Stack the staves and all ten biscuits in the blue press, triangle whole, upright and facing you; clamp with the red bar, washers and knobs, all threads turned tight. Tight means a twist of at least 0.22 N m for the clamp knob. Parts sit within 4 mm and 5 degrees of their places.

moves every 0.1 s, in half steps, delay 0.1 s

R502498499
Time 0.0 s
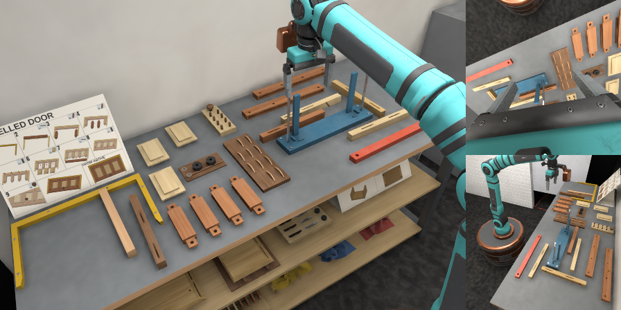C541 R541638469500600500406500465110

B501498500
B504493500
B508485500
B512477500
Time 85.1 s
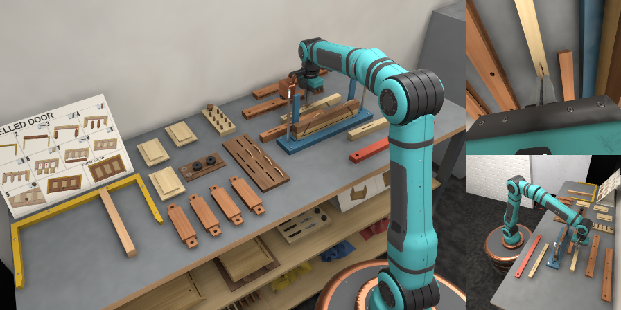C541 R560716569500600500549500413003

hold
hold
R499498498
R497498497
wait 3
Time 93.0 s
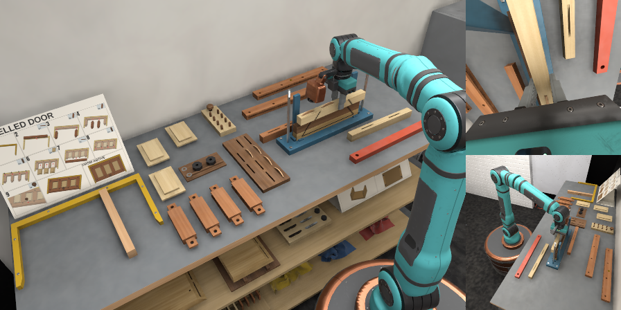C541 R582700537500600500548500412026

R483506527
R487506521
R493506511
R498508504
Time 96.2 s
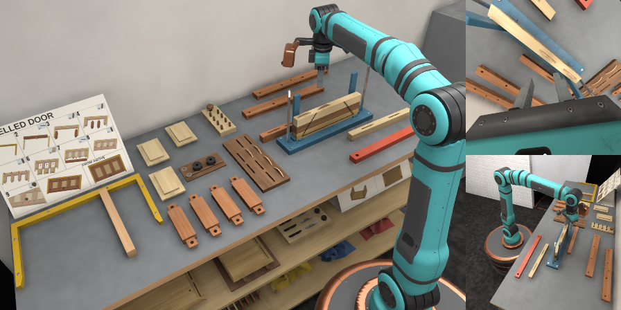C541 R563677542500600500475500403040

R432498512501594502500
R448504522501594502500
R464514532500594500500
R483530532500596500500
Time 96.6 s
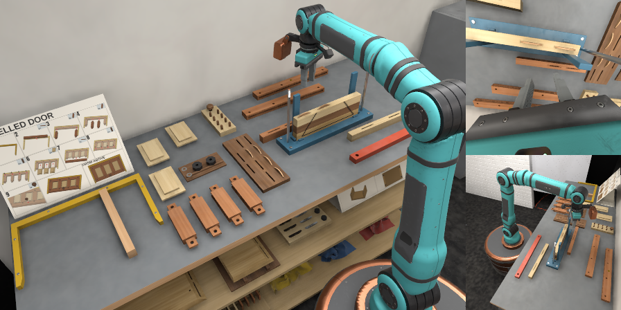C541 R553677544500600500430500428040

R492544525500596500500
R498556517500596500500
R500562510500596500500
R502564506503594500500
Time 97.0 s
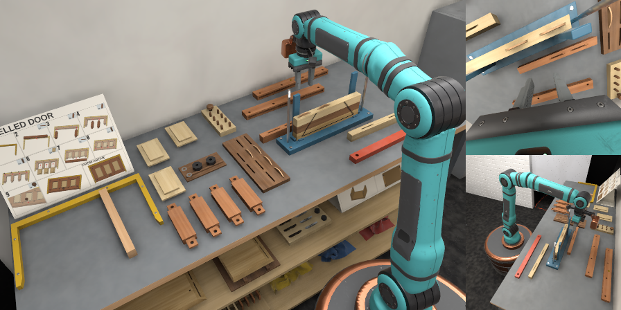C541 R551684548500600499404500472040

R501566504502594499500
R501568502502594499500
R501572502500594500500
R501576502500594500500
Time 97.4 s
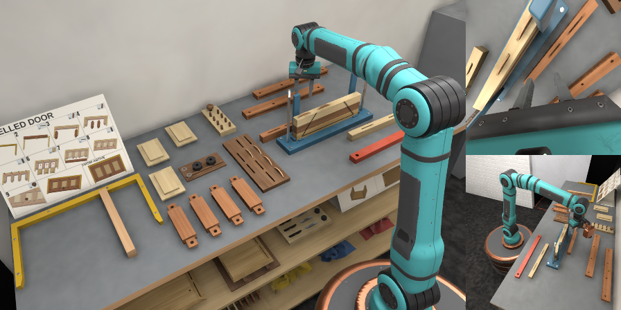C541 R552695549500600500403500523040

R500580500500594500500
R500584500500592500500
R500588500500588500500
R502580499502576499500
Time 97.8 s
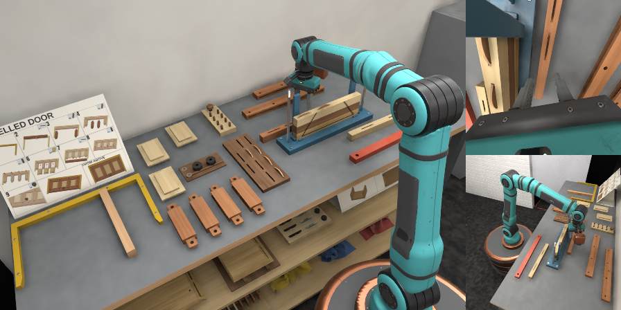C541 R551708550500600500426500567040

R502568499502558499500
R500544497502536499500
R500524497500518500500
R500508497500508500500
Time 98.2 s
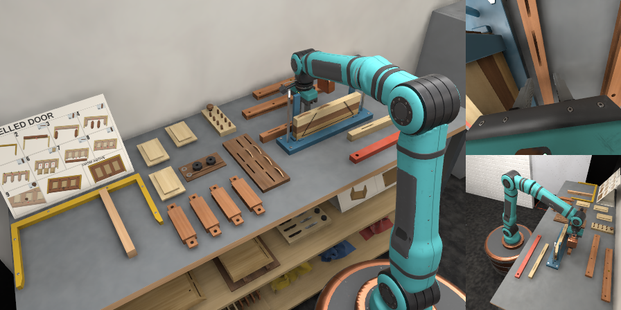C541 R552718550500600500450500587040

hold
hold
hold
R500514500
R500530500
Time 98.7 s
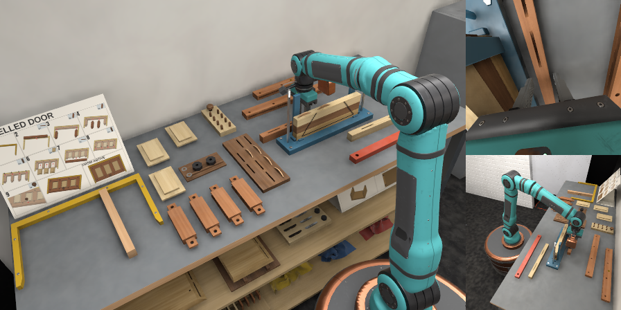C541 R552719550500600500452500588040

R500542500
R500542497
R500532497
R500522497
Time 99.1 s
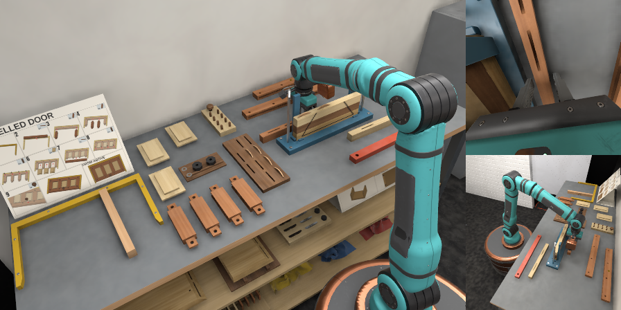C541 R551724550500600500452500588040

hold
hold
hold
R502498499500500500460
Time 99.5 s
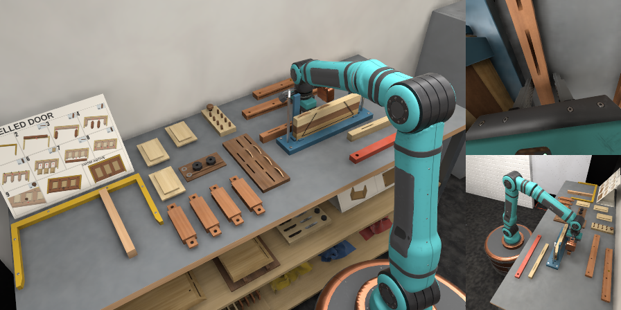C541 R551727550500600500452500588040

hold
hold
hold
R500496497
R500482497
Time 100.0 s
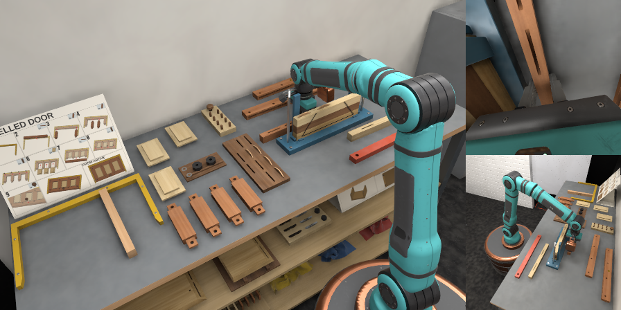C541 R552727550500600500452500588026

R499462498
R483438498501492502500
R466424500501484502500
R440422500500472500500
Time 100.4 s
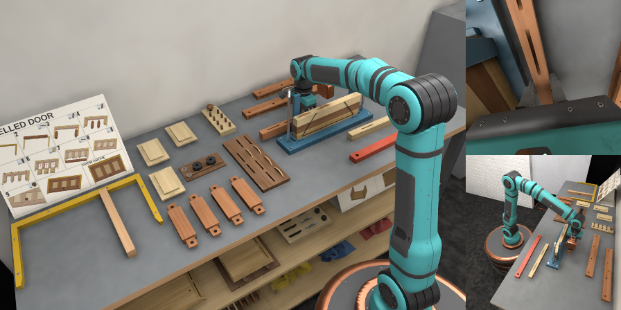C541 R551722550500600500451500587026

R422428500500462500500
R413438499498454501500
R412446495498450501500
R417450491498448501500
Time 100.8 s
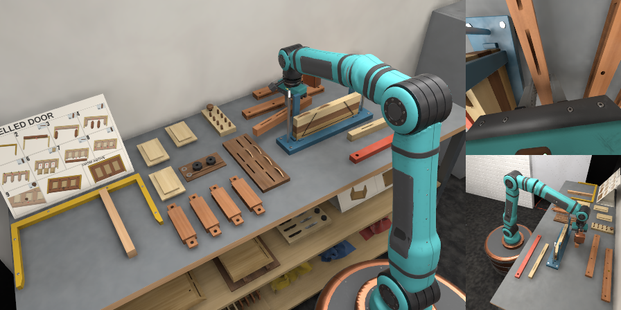C541 R539711550501600500434500575026

R422452487501448502500
R425456482501448502500
R430458478501448502500
R433462472498446501500
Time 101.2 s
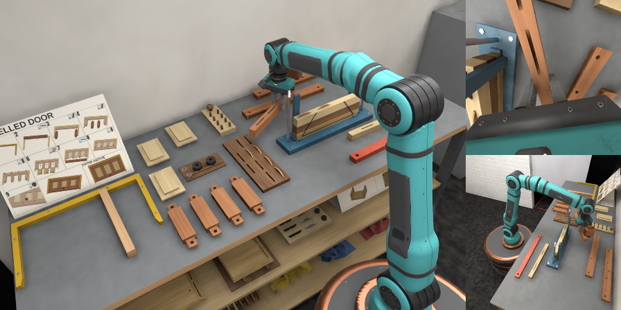C541 R527704548501600500416500554026

R438466466498446501500
R443470459498446501500
R449474454498446501500
R458478446498446501500
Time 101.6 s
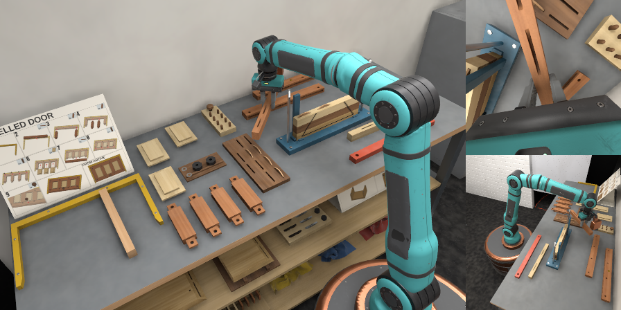C541 R517700543500600500404500527026

R464484441500446500500
R473490436500448500500
R481492433501448502500
R489498431498448501500
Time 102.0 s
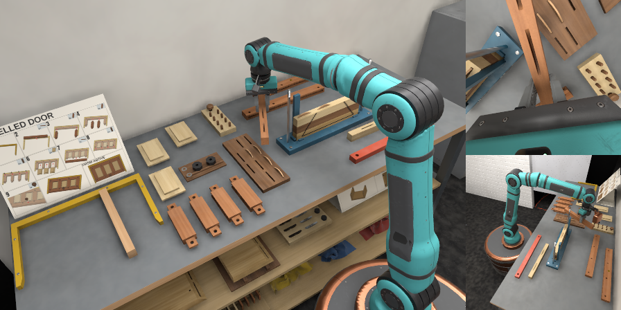C541 R511698534501600500400501498026

R495502431498446501500
R501504432498446501500
R504506432498446501500
R506508432498446501500
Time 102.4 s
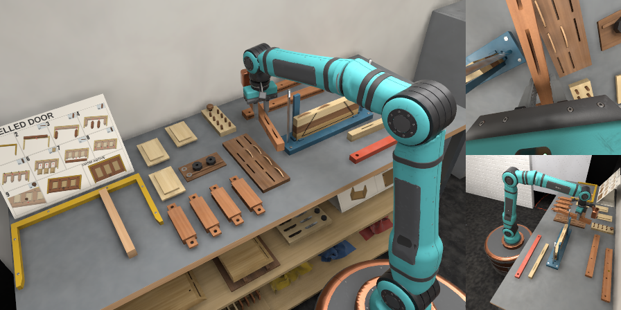C541 R510698524500600500405500469026

R509508433500446500500
R512510433500446500500
R512508433500446500500
R515508433500446500500
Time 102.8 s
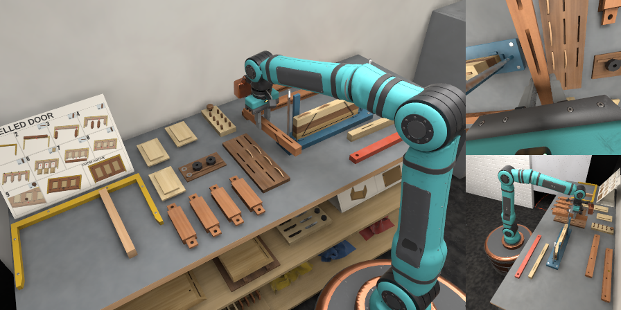C541 R511700513500600501418500443026

R518508433498448501500
R520508434498448501500
R520508434498446501500
R523510434499446498500
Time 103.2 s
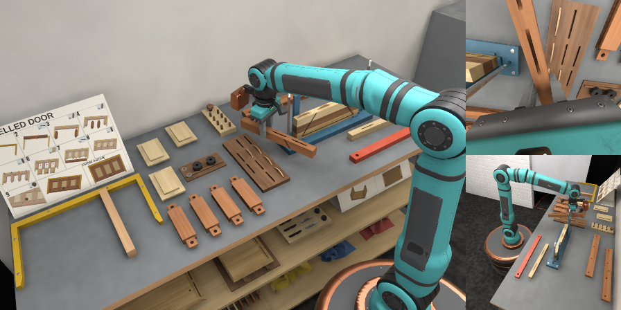C541 R513702503500600500438500422026

R526508434499446498500
R532510435499448498500
R533510434500446500500
R536510434500446500500
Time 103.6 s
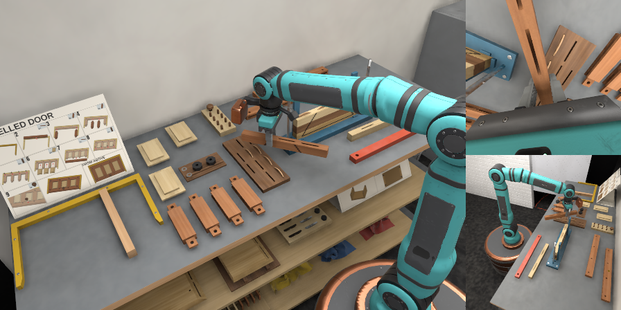C541 R517704493500600500463500407026

R539510434500446500500
R544512435500448500500
R547512435500448500500
R550516432499448498500
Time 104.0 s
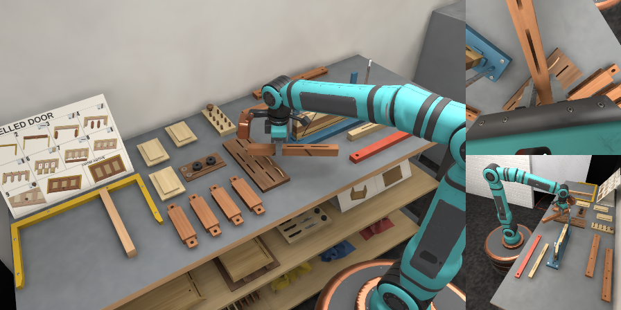C541 R523706483500600501492501400026

R552518431499448498500
R553526430499448498500
R553534430500448500500
R552548431500450500500
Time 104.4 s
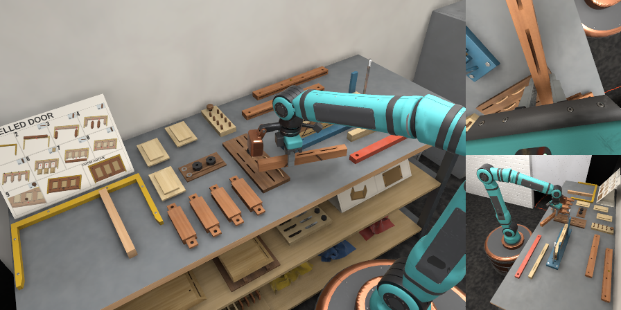C541 R531710473500600500521500402026

R545562439500452500500
R534572456499462498500
R521572472499474498500
R510560487499486498500
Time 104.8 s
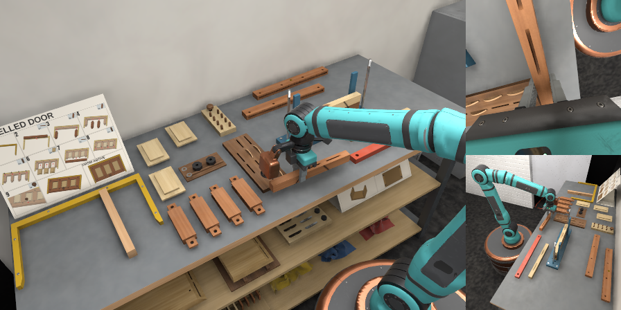C541 R537720464500600500544500410026

R505544493
R503526497
hold
R502502499
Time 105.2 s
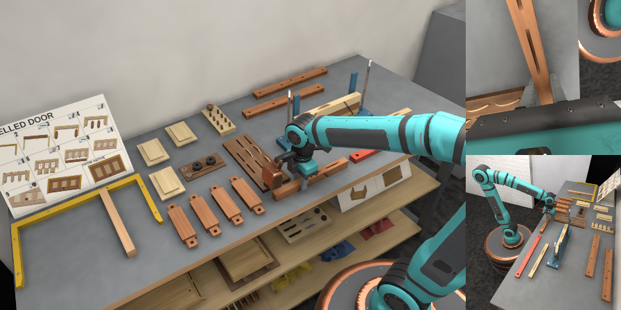C541 R538727463500600500548500412026

hold
hold
R502500499500500500514
hold
hold
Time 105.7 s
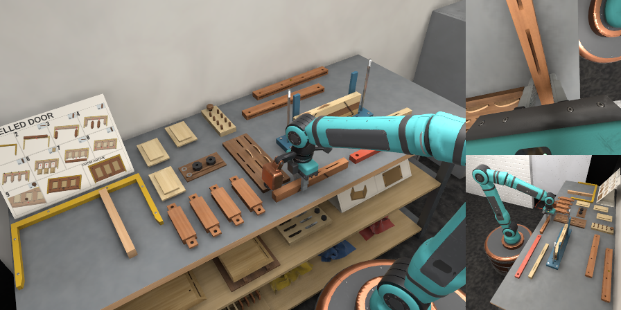C541 R538727463500600500548500412038

hold
R502486499
R502468499
R497444503500490500500
R492424506500472500500
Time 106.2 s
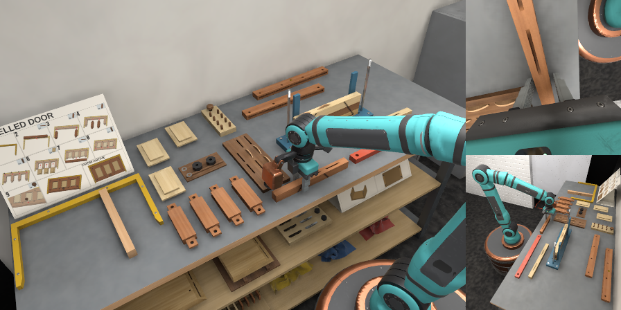C541 R538726463500600500548500412040

R483424514500450500500
R475438523500430500500
R467460530500416500500
R463478533500408500500
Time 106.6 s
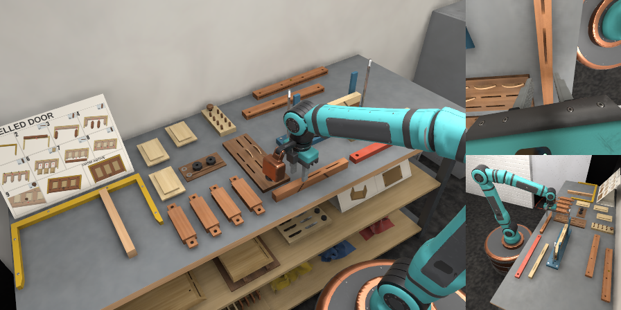C541 R536715465500600500565500424040

R461488535500406500478
R463494533500406500500
R463500533500406500500
R464504532500404500500
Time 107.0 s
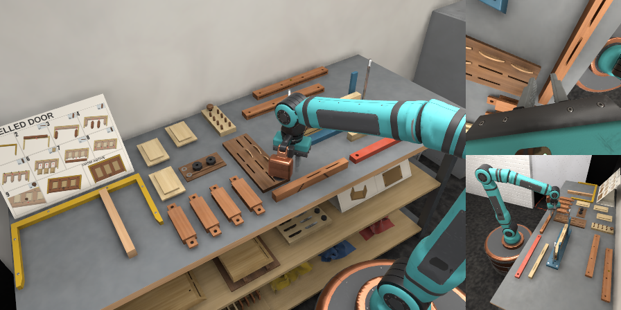C541 R530713470500600500593500464019

R464512532500404500500
R464520532500406500500
R469530528500414500500
R478536521501430502500
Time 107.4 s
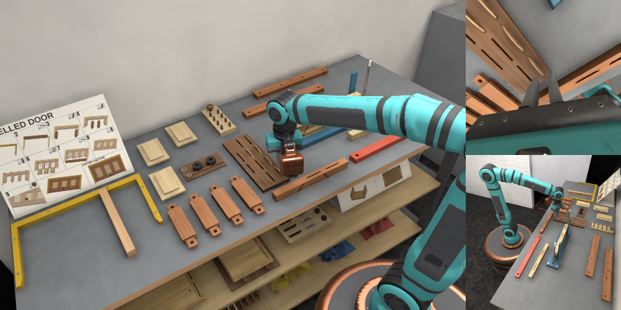C541 R525714476500600500599500515018

R489532512501450502500
hold
R498508501500486500500
hold
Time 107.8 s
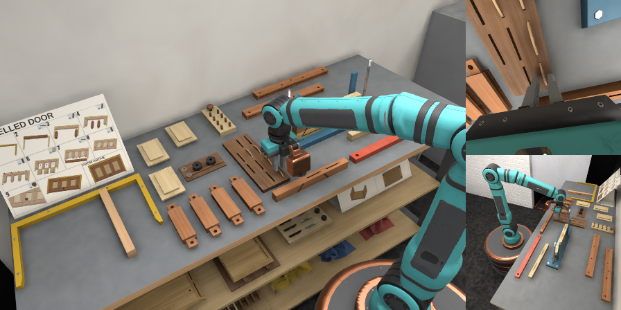C541 R522720478500600500589500546018

hold
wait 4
R504498499
hold
hold
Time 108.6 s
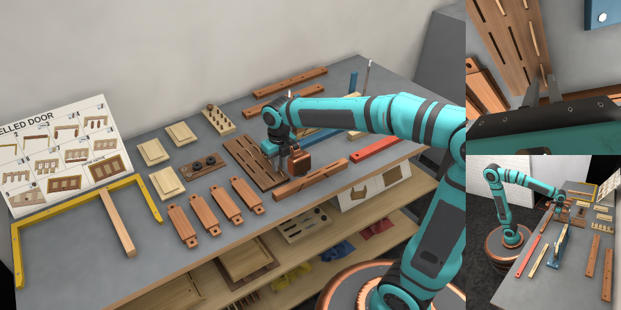C541 R521720479500600500588500548018

hold
hold
R502510499
R502520499
R502524499
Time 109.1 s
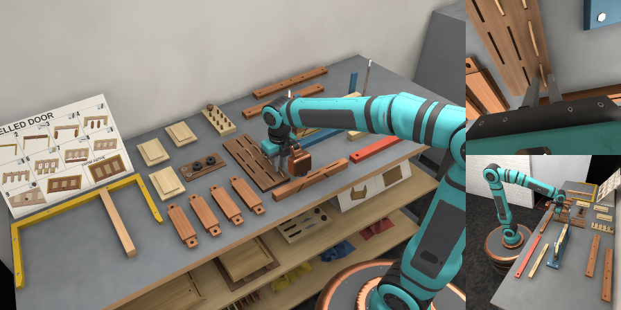C541 R522720479500600500588500548018

R502520499
hold
hold
hold
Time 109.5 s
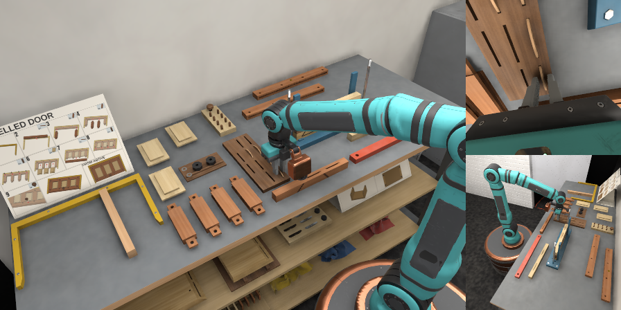C541 R522724479500600500588500548018

R502498499500500500482
hold
hold
hold
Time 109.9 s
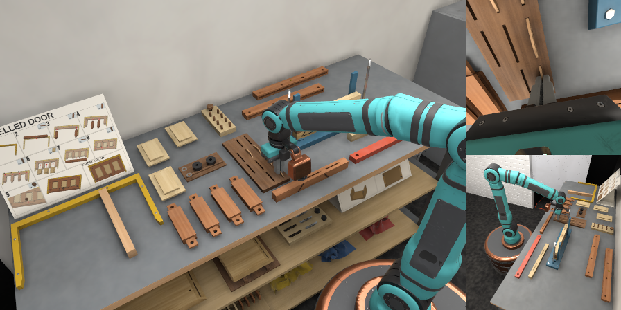C541 R522724479500600500588500548003

R502496499
R502484499
R503466500501502502500
R510446500501512502500
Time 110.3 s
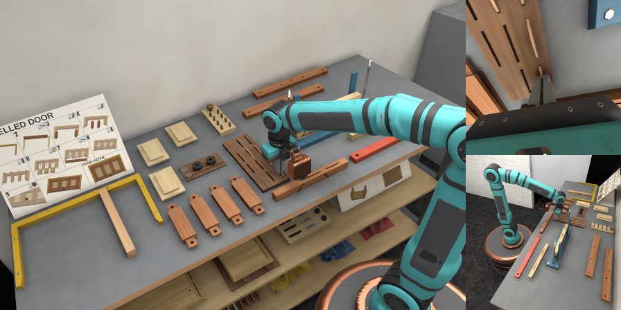C541 R522723479500600499588500548003

R518432500501524502500
R533436499500536500500
R546446499500544500500
R554462499500548500500
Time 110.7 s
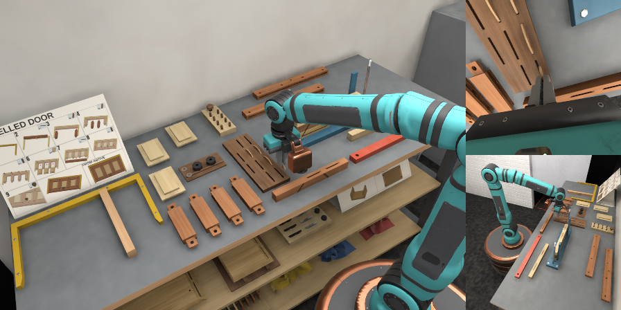C541 R525714479499600500593500537003

R557474500500550500500
R558482498502552499500
R557488500500552497500
R554490499500552500500
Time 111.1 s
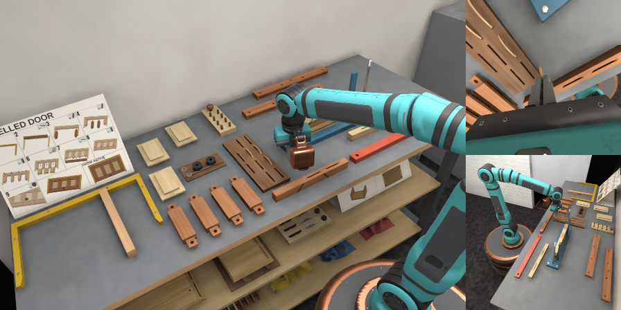C541 R533710479500600500599500510003

R552492501500552500500
R551496499500552500500
R551496499500552500500
R551498499500552500500
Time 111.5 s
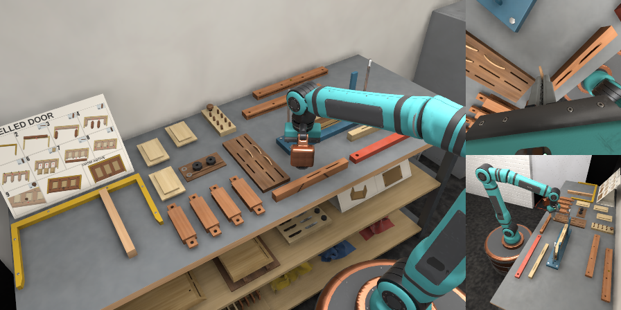C541 R541709479500600500598500482003

R551498499500552500500
R551500499502552499500
R551500499502550499500
R553500498502550499500
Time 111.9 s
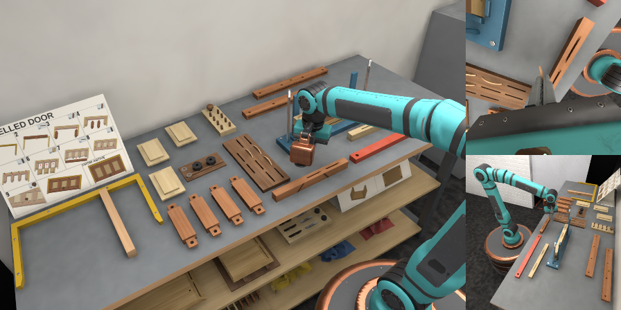C541 R549710479500600500589500455003

R553502498500552500500
R556504498500552500500
R558506498500552500500
R561512499500550500500
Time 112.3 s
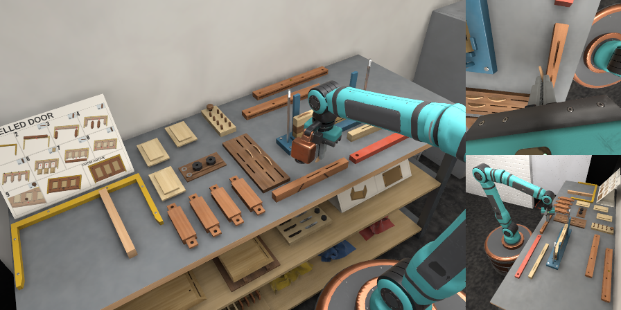C541 R557710479500600500574500432003

R561520499500550500500
R551528499500542500500
R538532499502534499500
R523524499502520499500
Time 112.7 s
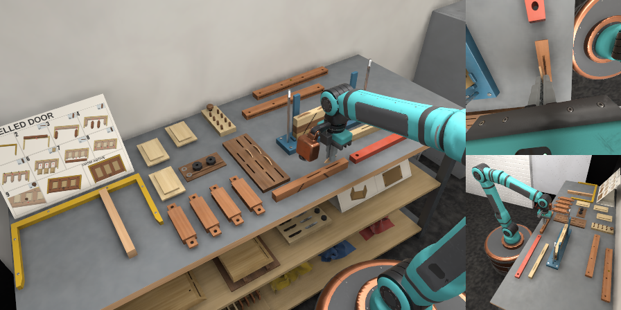C541 R566714479500600500554500416003

hold
hold
R502500499500502500500
hold
hold
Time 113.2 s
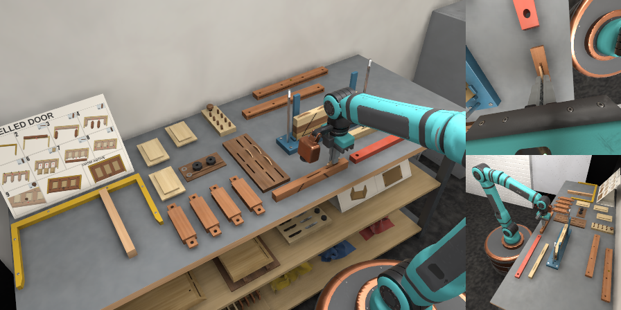C541 R568716479500600500548500412003

R500500497
R500504497
R500510497
R500516497
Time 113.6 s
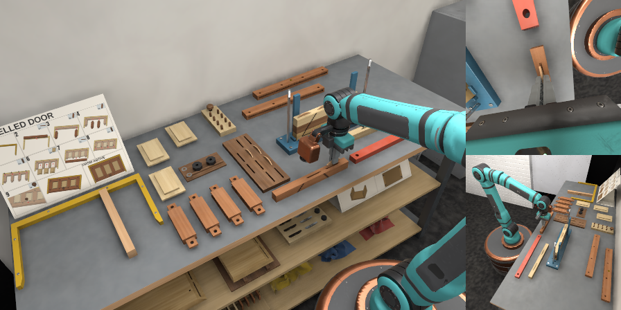C541 R568717479500600500548500412003

R500520497500502500500
R500520497
R500514497
hold
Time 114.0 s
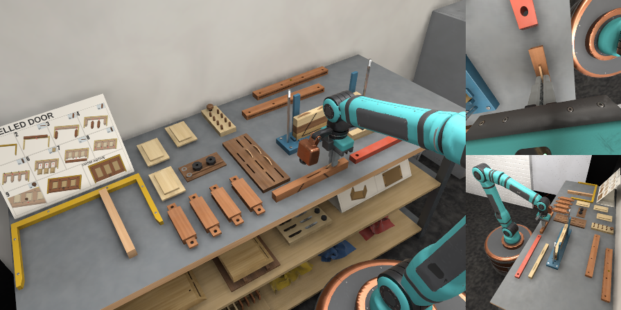C541 R568719479500600500547500412003

hold
hold
R500500500500500500515
hold
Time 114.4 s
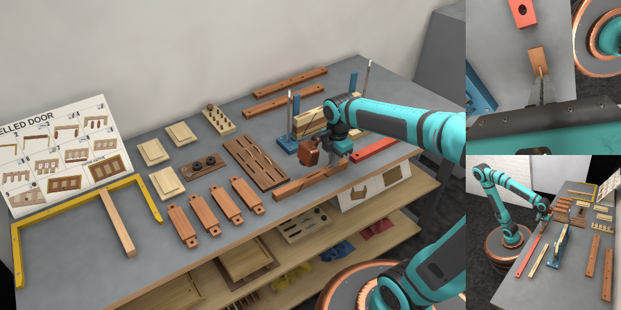C541 R568721479500600500547500412003

hold
R502498499
R502494499
R497478500500502500500
R487462503500510500500
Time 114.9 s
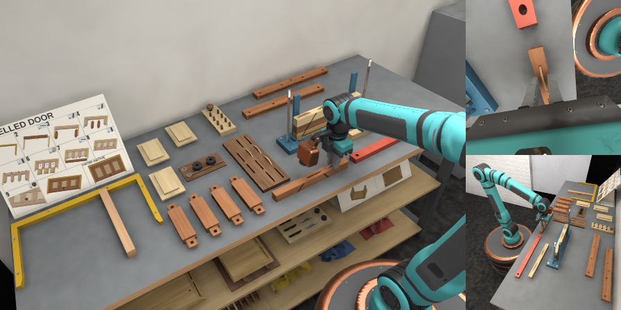C541 R568721479500600500547500412018

R455456511500530500500
R421460521500552500500
R398472527500572500500
R389482529500586500500
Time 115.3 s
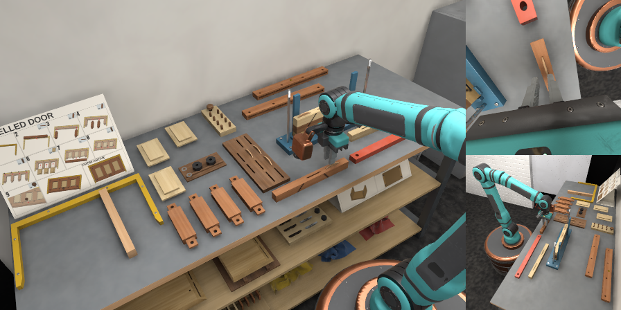C541 R563715481500600500536500407018

R391488528501592502500
R394492528501596502500
R395496527501596502500
R398500527501596502500
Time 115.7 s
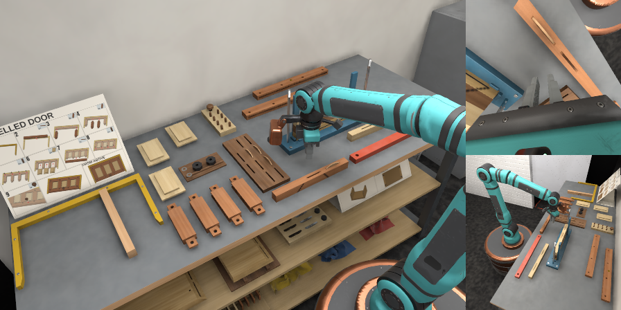C541 R546713485501600500490500401018

R397504526501596502500
R394506528501594502500
R392514530501590502500
R395524530501582502500
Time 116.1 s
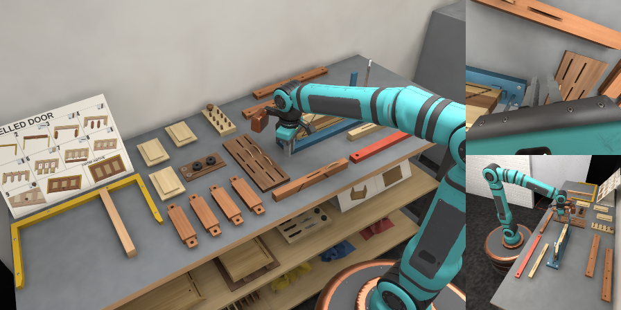C541 R529713490501600500441500419018

R414532522501566502500
R442538514498546501500
R468528506498526501500
hold
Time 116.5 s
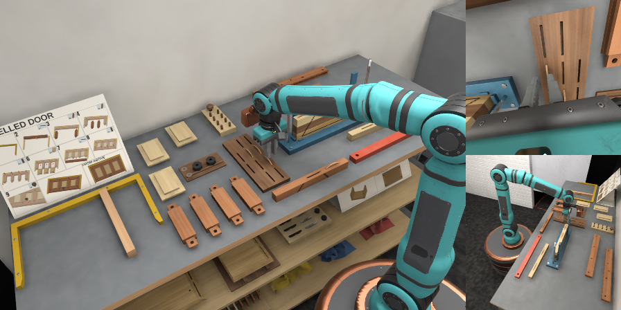C541 R515718494501600500415501447018

R497504500501504502500
hold
hold
hold
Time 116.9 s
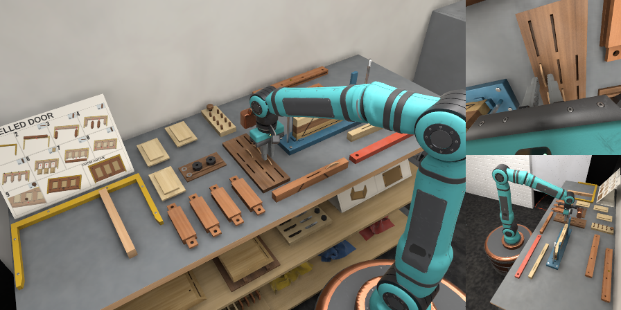C541 R513720494500600500412500452018

R500510500
R502520499
R502524499
R502518499
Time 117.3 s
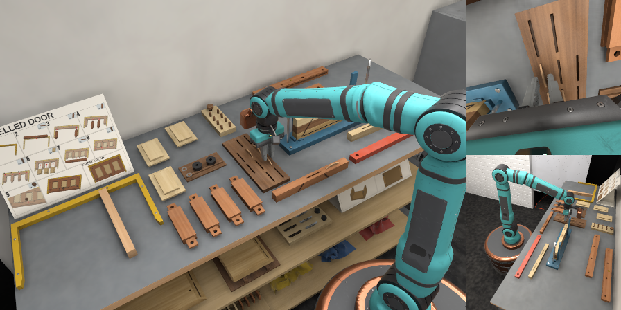C541 R513721494500600500412500452018

hold
hold
hold
R503498500500502500482
